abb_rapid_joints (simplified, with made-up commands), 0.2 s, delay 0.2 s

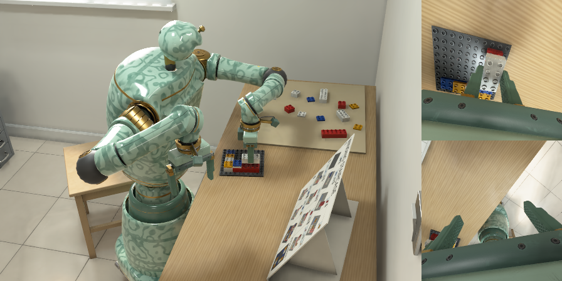R joints 152 79 -108 112 -130 148 -171, 404 -411 234, 1 0 -100, -55 -83 -1, 110. L joints 98 11 -81 105 -136 123 70, 431 -16 68, 0 0 -100, 32 -95 0, 31. Torso joints 206. Base. Camera 971 -1417 1144, -37 74 -56, 91 42 -5
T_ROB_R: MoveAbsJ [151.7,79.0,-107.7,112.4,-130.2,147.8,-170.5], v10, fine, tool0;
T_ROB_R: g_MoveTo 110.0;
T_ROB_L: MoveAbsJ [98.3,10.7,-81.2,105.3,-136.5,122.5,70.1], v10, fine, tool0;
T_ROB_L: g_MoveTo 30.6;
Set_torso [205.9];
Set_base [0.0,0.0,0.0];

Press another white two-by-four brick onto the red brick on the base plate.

T_ROB_L: MoveAbsJ [97.3,10.4,-81.9,104.9,-137.1,121.6,70.4], v40, fine, tool0;
T_ROB_L: g_MoveTo 20.0;
Set_base [0.2,0.2,0.0];
